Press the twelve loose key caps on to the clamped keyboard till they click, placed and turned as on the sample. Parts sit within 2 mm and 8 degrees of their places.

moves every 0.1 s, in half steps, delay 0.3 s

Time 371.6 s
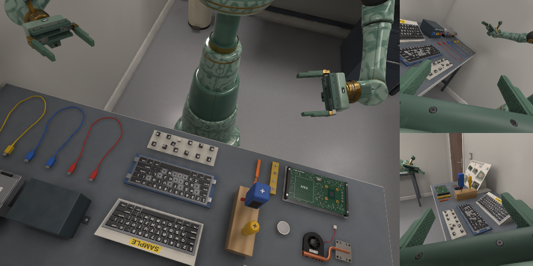C560 R422621382577507437440478423110e423585464 L587638364401508494491465593110e637591425

hold
B502500500
B508498500
B515497500
B522496500
R498502494 B526495500
B528494500
B527495500
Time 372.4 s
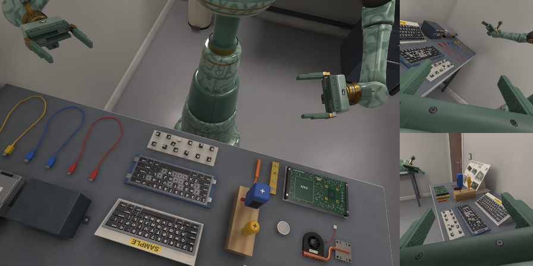C560 R421621377577507437440478423110e421585458 L585638359401508494491466594110e636591420

B523496500
B516497500
B508498500
hold
hold
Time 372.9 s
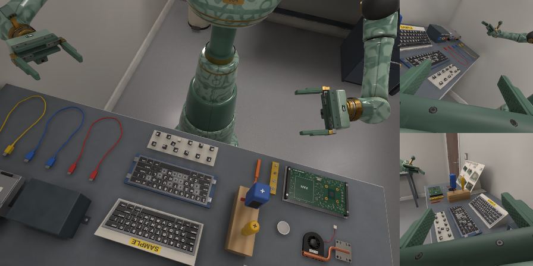C560 R417621363577507437440479423110e418585446 L581638346401508494492465593110e632591408

hold
hold
hold
R500500500500500500460 L525512512504492499500
R501498502500500500460 L552524528509484499500
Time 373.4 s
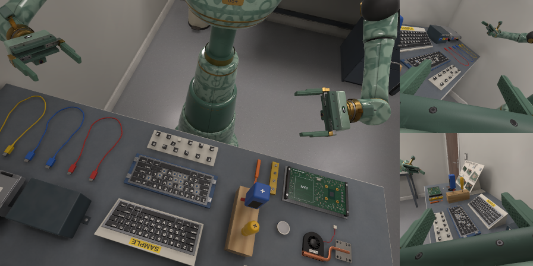C560 R417621364577507437440478423110e418585446 L581638346400508494492465593110e632591407

R502498503500500500460 L572534544512476500500
R501498502500500500460 L577538552513474501500
R500500500500500500460 L576540558513472501500
R499500498500500500485 L568538560513472501500
L556532559513474501500
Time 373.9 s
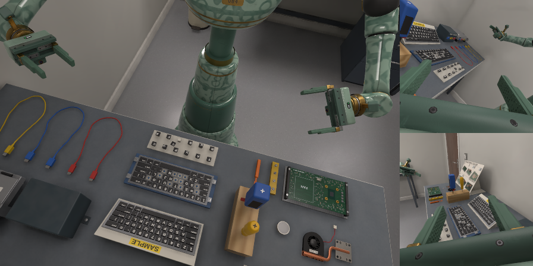C560 R417621364577507437440478423042e418585446 L594644354402509480478459588110e637591417

L543524551511480502500
L524514530507488503500
R500500500
hold
hold
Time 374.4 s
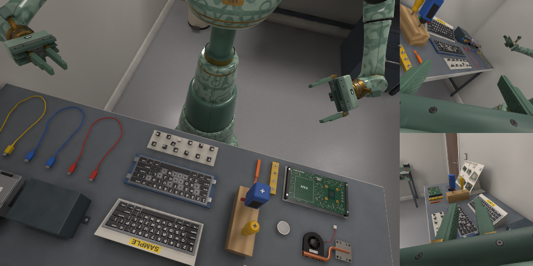C560 R417621364577507437440478423027e418585446 L607652367408510462462450578110e640591431

hold
R504498499
R513496494503496498500
R525494486508492495500
R537492476512488492500
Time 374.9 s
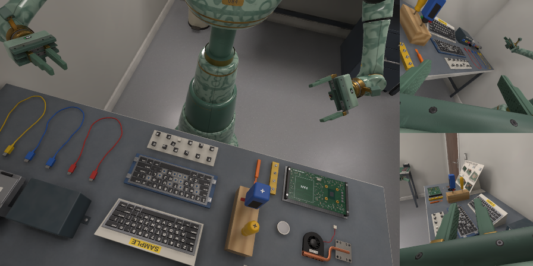C560 R417621363577507437440478423027e418585446 L607652367408510462462450578110e640591431

R550488470515484490500
R563484466521480489500
R577480464527476490500
R586476460531472492500
R595472459534470494500e510502450
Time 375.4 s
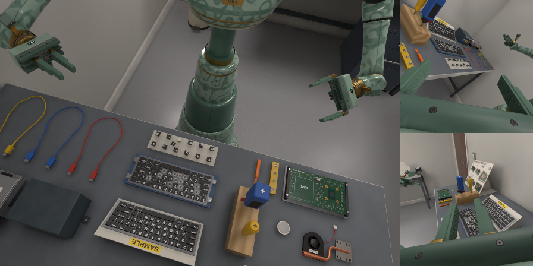C560 R428618357585508448448492415027e418585441 L607652367408510462462450578110e640591431

R603466461538470496500
R611462465543470503500
R614460470544470509500
R613458476546470515500
R615456482548474521500
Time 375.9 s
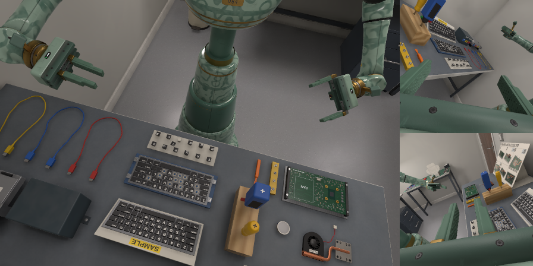C560 R454611347596517476473524407027e420585428 L607652367408510462462450578110e640591431

R610456490547480531500
R609456498544484538500e509466430
R601458505541490545500e507458431
R593462511537498550500e510454431
R584464514532506553500e512450435
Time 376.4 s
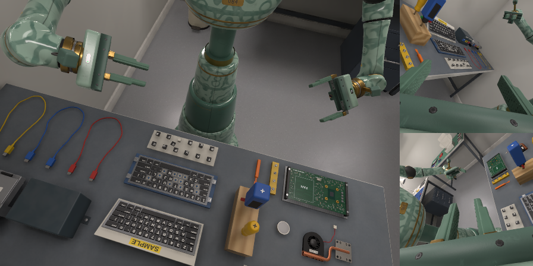C560 R484600344590542509482556419027e424579410 L607652367408510462462450578110e640591431

R571468518525514556500e512446437
R559474521517520556500e512442442
R549478523510526556500e511438445
R539480522504532553500e510434450
R529484522499536549500e511432455
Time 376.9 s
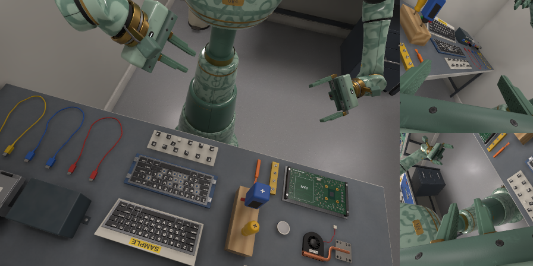C560 R504592348563576520449558437027e427566393 L607652367408510462462450578110e640591431

R519486518492538543500e512432461
R511488517488540537500e510430467
R503488515485540532500e509434473
R495490515482540526500e507436478
R492490513480538520500e512440482
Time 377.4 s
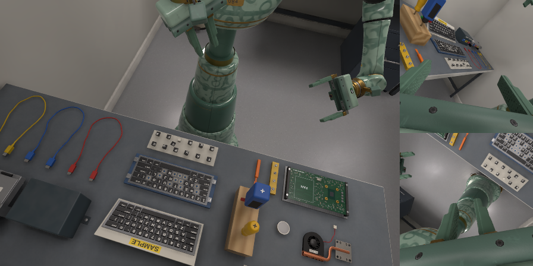C560 R511588353529596502414527457027e430548382 L607652367408510462462450578110e640591431

R489490509479534516500e510442486
R487492509480532513500e510448489 L500500500
R486492507481530510500e506450491
R486492507483526507500e508454495
R487492506484520505500e507462496
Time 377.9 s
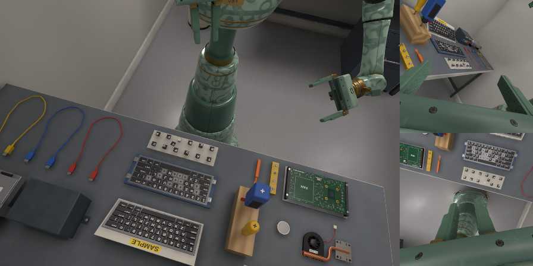C560 R509586356508597478401505485027e432533378 L607652367408510462462450578110e640591431

R489494505488516503500e503470498
R491496504489514502500e503476498
R492496503493510500500e498482501
R494496502
R498498501498502501500
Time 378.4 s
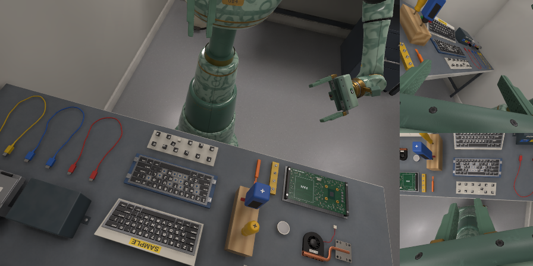C560 R506584357499593464400500503027e434524377 L607652367408510462462450578110e640591431

R500498500
R500500500500500500500
hold
hold
R498504501 L498502501
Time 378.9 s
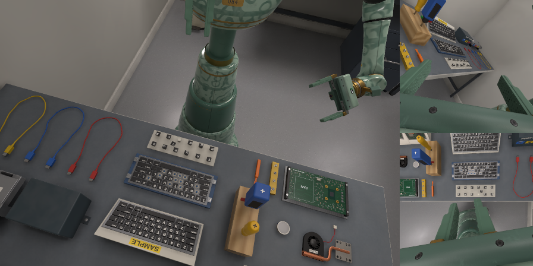C560 R505584357498593462400500506027e434523377 L607652367408510462462450578110e640591431

R500510500e500512500 L500510500e499508498
R501518502e500522500 L500520500e499518498
R501528502e500532500 L500528500e503526501
R500534500e500538500 L500534500e503534501
R500542500e499546498 L501542502e502540499
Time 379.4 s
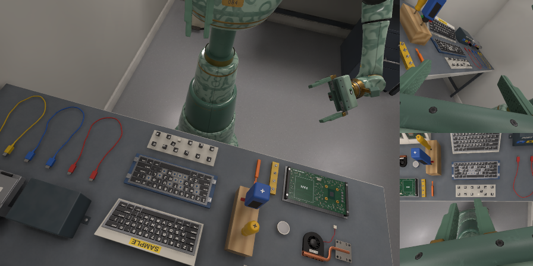C560 R505586357498593463400500506027e434525377 L607654367408510462462450578110e640593431

R500548500e499550498 L499548503e498544494
R498554501e499552498 L500554500e495546489
R498550501e499550498 L499550498e496546493
R500548500e499550498 L500548500e498546497
R500542500e501546497 L501544502e501542502
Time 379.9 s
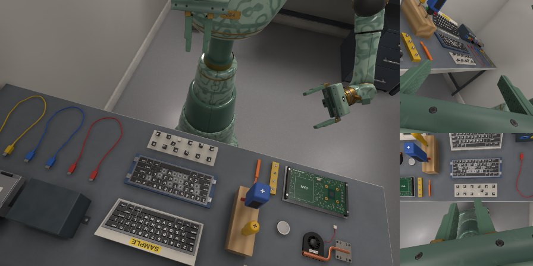C560 R505598357498593463400500506027e434537376 L607666367408510462462450578110e640603429

R501542502e501546497 L501544502e503542501
R501542502e501546497 L500542500e503542501
R500546500e501548497 L498544501e500544500
R500544500e499544498 L500544500e501542502
R498544501e498544497 L500544500e503542501
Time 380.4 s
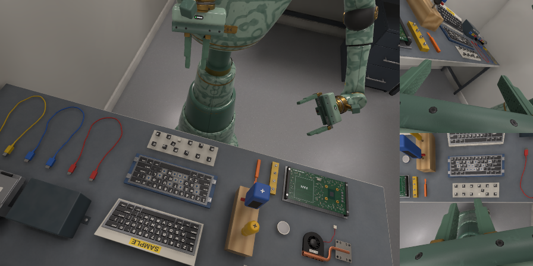C560 R505610357498593463400500506027e434550376 L607678367408510462462450578110e640615429

R498546501e499548496 L500546500e502544499
R500544500e499548496 L500544500e503544501
R500544500e499548496 L500544500e503544501
R500546500e501548494 L500546500e502544499
R500548500e501548494 L498548501e499546498
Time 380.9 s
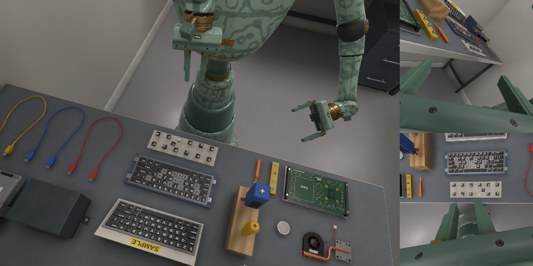C560 R505622357498593463400500506027e434562375 L607690367408510462462450578110e640627429

R500544500e500546493 L498544501e501544502
R500542500e498546494 L501544502e503542501
R499544503e500546493 L501544502e503542501
R499546503e500548493 L500544500e503542501
R500544500e500546493 L500542500e503542501
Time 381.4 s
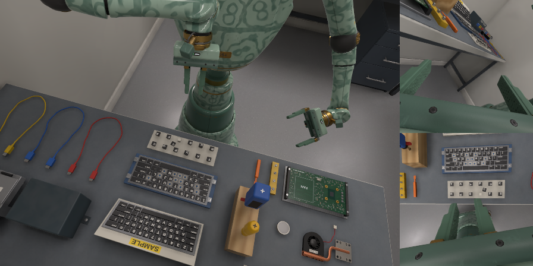C560 R505634357498593463400500506027e434574373 L607702367408510462462450578110e641638428

R500544500e500546493 L500544500e502542499
R500544500e501546490 L500546500e501542497
R500544500e501548490 L500544500e502542499
R500544500e501548490 L500544500e502542499
R501542502e501546490 L500542500e503542501
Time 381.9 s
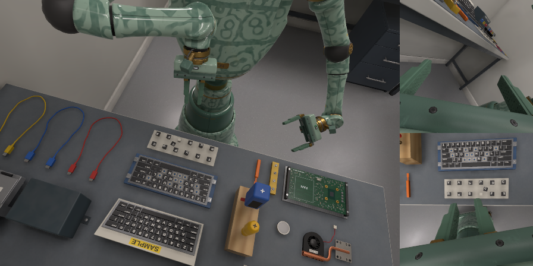C560 R505644357498593463400500506027e434584372 L607712367408510462462450578110e641647428

R501542502e501544490 L500542500e504542499
R500540500e500544488 L500540500e507538503
R500534500e500540488 L500534500e510536508
R500526500e501532490 L500526500e509528506
R501516502e501520494 L500516500e504518502
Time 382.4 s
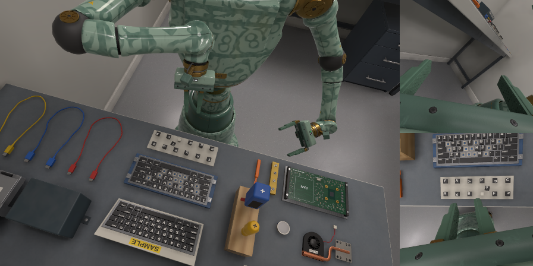C560 R505657357498593463400500505027e434598368 L607725367408510462462450578110e642661428

R499508503 L501508502e500508500
Le500502500
hold
hold
R488526500502504499500
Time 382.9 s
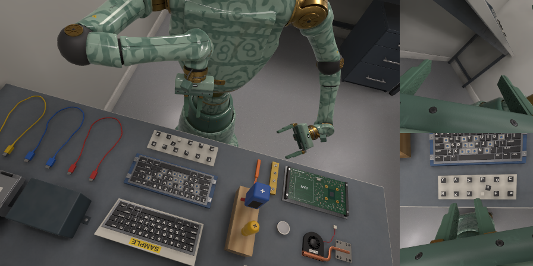C560 R505661357498593462400500505027e435603367 L607729367408510462462450578110e643665429

R475552502503506501500
R452564503504510499500
R433564503504512499500
R421564507504512499500
R421564507504512499500
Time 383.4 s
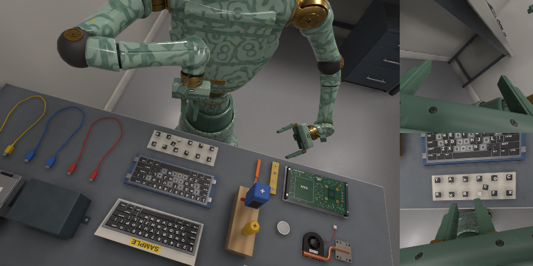C560 R500669357496593464400500510027e430608369 L607729367408510462462450578110e643665429

R422566506504514499500
R424568504504514499500
R438566505504510499500
R454562504502508499500e477516534
R475540502
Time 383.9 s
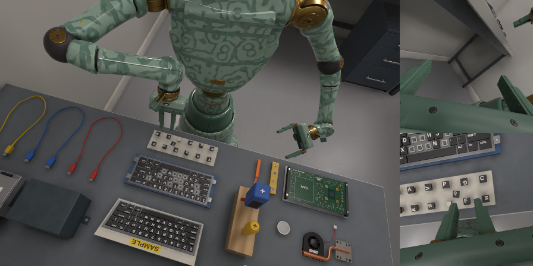C560 R480686358493595469402500521027e413618385 L607729367408510462462450578110e643665429

R493514500500502500500
hold
hold
R501510502e505490489
R502518503e511488483
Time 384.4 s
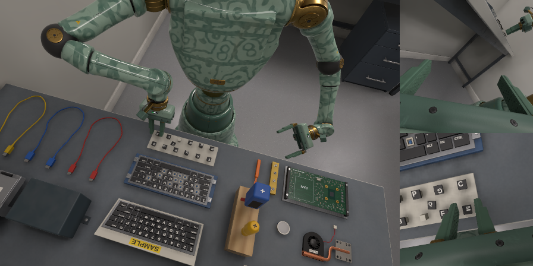C560 R474695359492595471403500525027e410620389 L607729367408510462462450578110e643665428

R502514503e508490487
R501506502500500500474
hold
hold
hold
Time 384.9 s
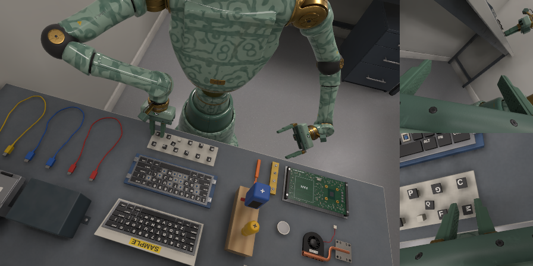C560 R474698359492595471403500525015e412618387 L607729367408510462462450578110e643665428

R502498499500496500500
R504488488500478500500
R507476471500454500500
R517470439498424501500
R525478421501404502500e502462492
R526486411502396499500e511462481
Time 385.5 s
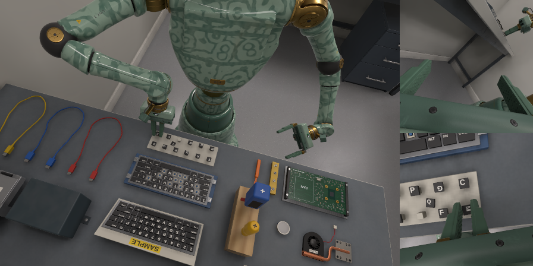C560 R475696357497595470400500510015e411616388 L607729367408510462462450578110e643665428

R524492413500396500500e520468472
R523496415499400498500e532478462
R522500421499404498500e544480454 L500498500
R518510433499418498500e545494456
R515516447498432501500
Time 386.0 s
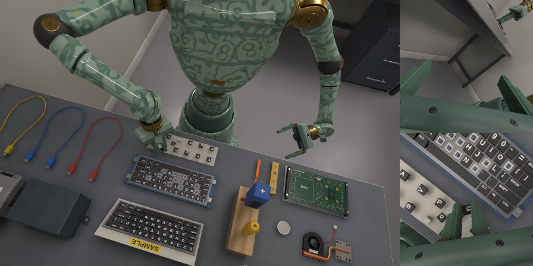C560 R482693335521596480430500428015e415607382 L607729367408510462462450578110e643665428

R509516470500456500500
R504504488499480498500
hold
R499500503
hold
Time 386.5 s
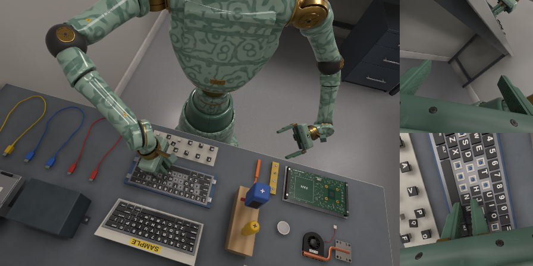C560 R485696323530595492473501404015e424608374 L607729366408510462462450578110e643665428

hold
R498508501501500502500
R497514502
R498514501
R498506501498500501510
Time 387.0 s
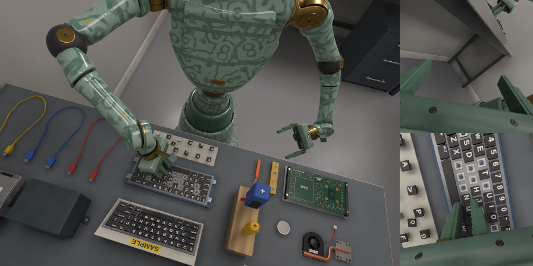C560 R485696324530595492474500404015e424609374 L607729367408510462462450578110e643665428

R498502501498500501506
R498502501500500500500
hold
hold
R500498500
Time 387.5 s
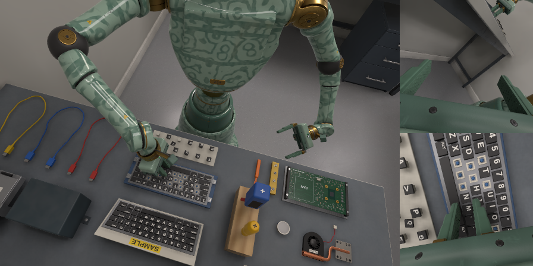C560 R485698324529595492474500404022e424610374 L607729367408510462462450578110e643665428

R500494500
R502492499
R503492501
R503496501
hold
R500500500500500500479
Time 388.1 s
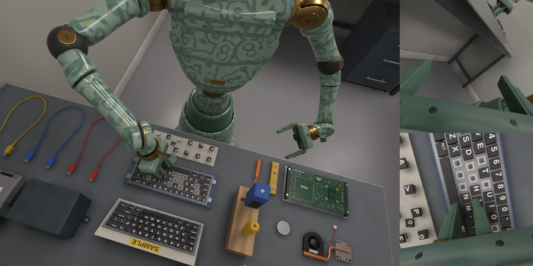C560 R485697323529595492474500404021e424609374 L607729367408510462462450578110e643665428

hold
hold
hold
R500500500
R500506500
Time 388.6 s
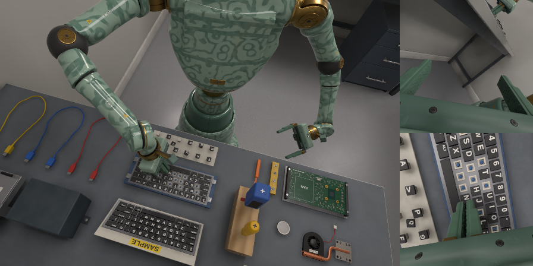C560 R485697323529595492474500404000e424609373 L607729367408510462462450578110e643665428

R500514500
R500518500
R500518500
R498520501
hold
hold
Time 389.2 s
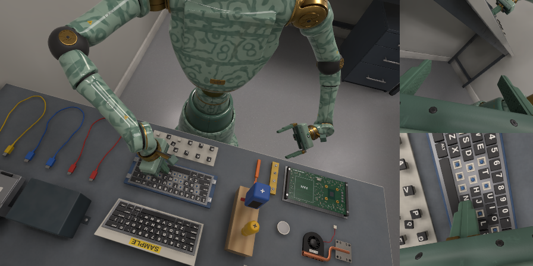C560 R485698323529595492474500404000e424610373 L607729367408510462462450578110e643665428

R501502502
R503486505
R523474523
R546470544499502498526
R566480564498504497500
R575494570499504496500
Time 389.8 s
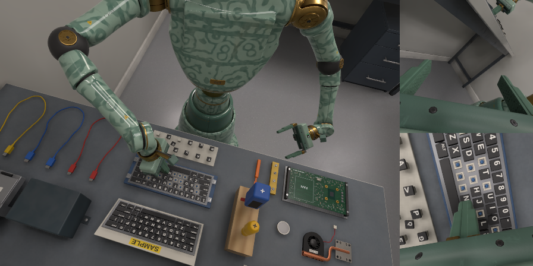C560 R485697324529595492474500404000e424609373 L607729366408510462462450578110e643665428

R564508561499502496500
R547516546501502497500
R525510527
R508504509
hold
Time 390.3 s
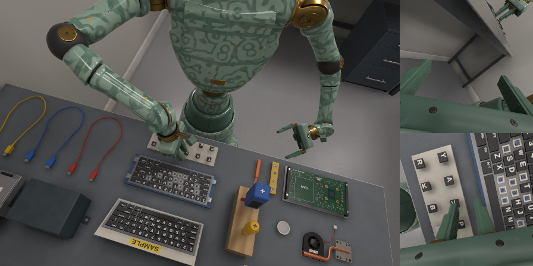C560 R501694339531595490471500404026e426608372 L607729367408510462462450578110e643665428

R500500500
R500500500
R500510500
R500518500
R500516500
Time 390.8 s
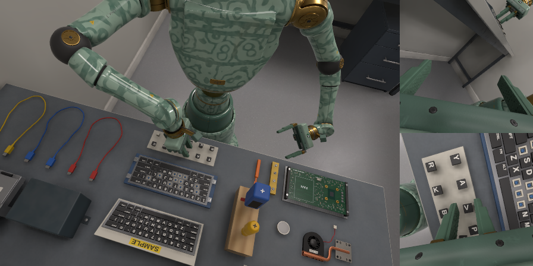C560 R503695341532594491471500404026e427608372 L607729367408510462462450578110e643665428

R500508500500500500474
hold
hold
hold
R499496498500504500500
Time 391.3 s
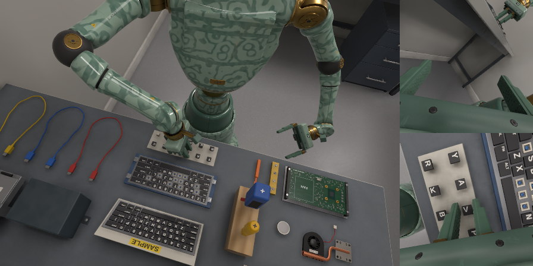C560 R503698341532594491471500404015e427610371 L607729367408510462462450578110e643665428

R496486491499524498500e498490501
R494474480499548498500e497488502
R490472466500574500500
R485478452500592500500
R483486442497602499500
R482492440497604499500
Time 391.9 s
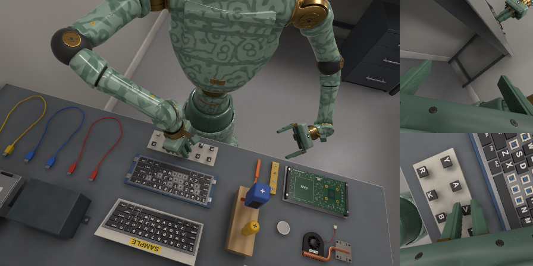C560 R503695338529594484450500414016e427609371 L607729367408510462462450578110e643665428

R482498443500604500500
R480506448500602500500e549514473
R485514459498586501500
R489518472497566499500
R493514486499538498500
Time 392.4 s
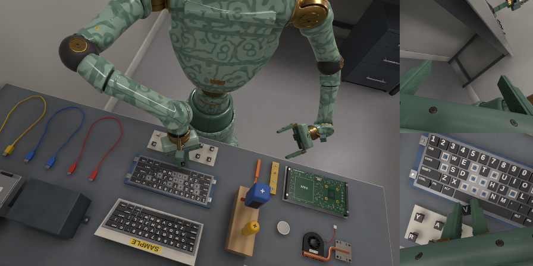C560 R498693324504595468401500487015e435613367 L607729367408510462462450578110e643665428

hold
R500500500
hold
hold
R500506500
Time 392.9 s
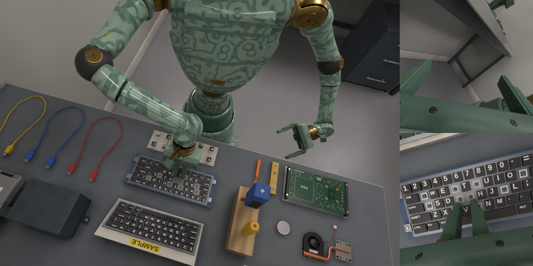C560 R496696318491594468404500527015e440616365 L607729367408510462462450578110e643665428

R500512500
R500512500
R500506500500500500510
R498500501500500500506
hold
hold
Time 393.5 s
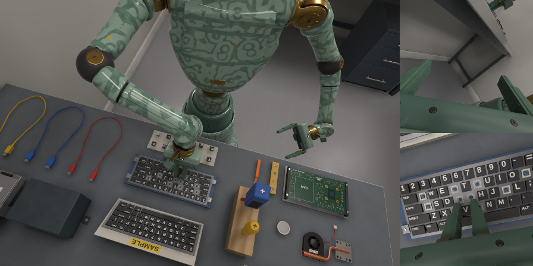C560 R496698318491594468404500526015e440617365 L607729367408510462462450578110e643665428

hold
R500494500
R500490500
R500490500
hold
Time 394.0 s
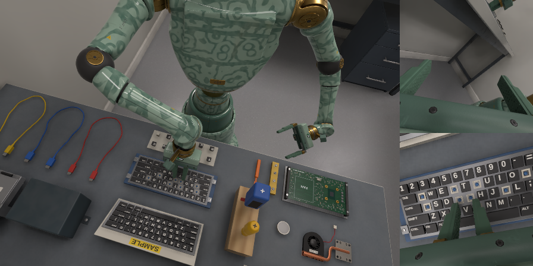C560 R496698318491594468404500526021e440617365 L607729367408510462462450578110e643665428

R499498498
R499500498500500500479
hold
R501498502
R501498502
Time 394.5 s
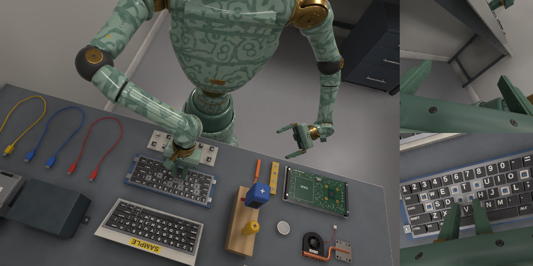C560 R496696318491594468404500526021e440616365 L607729367408510462462450578110e643665428

R501500502
R500508500
R500514500
R498516501
R498518501
